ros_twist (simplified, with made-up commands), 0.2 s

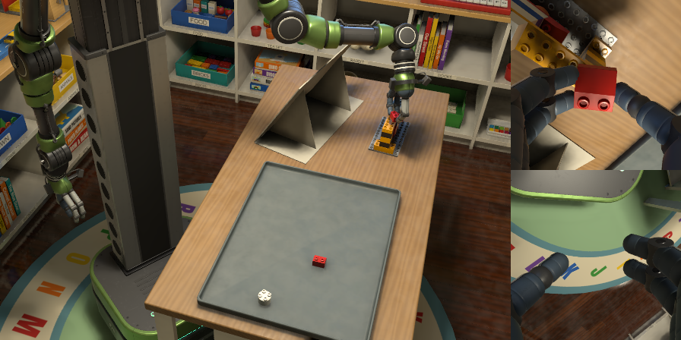R -77 -252 627, 38 8 -92, 90 19 39, 45, tips 0 -32 145, 12 30 147, -12 30 147. L 401 642 926, -2 1 -100, 89 -45 -2, 25, tips 0 21 144, 12 -21 146, -12 -22 146. Base. Camera 1347 -600 1989, -61 45 -65, 59 81 1

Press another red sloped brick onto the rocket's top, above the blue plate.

right_twist: {linear: {x: 0.000, y: 0.000, z: 0.000}, angular: {x: 0.00, y: 0.00, z: 0.00}}
right_gripper: {position: 0.045}
right_thumb: {thumb_x: 0.000, thumb_y: 0.000, thumb_z: 0.000}
right_index: {index_x: 0.000, index_y: 0.000, index_z: 0.000}
right_middle: {middle_x: 0.000, middle_y: 0.000, middle_z: 0.000}
left_twist: {linear: {x: -0.085, y: 0.145, z: 0.018}, angular: {x: 0.01, y: 0.03, z: 1.29}}
left_gripper: {position: 0.010}
left_thumb: {thumb_x: 0.000, thumb_y: 0.000, thumb_z: 0.000}
left_index: {index_x: 0.000, index_y: 0.000, index_z: 0.000}
left_middle: {middle_x: 0.000, middle_y: 0.000, middle_z: 0.000}
cmd_vel: {linear: {x: 0.000, y: 0.000}, angular: {z: 0.00}}
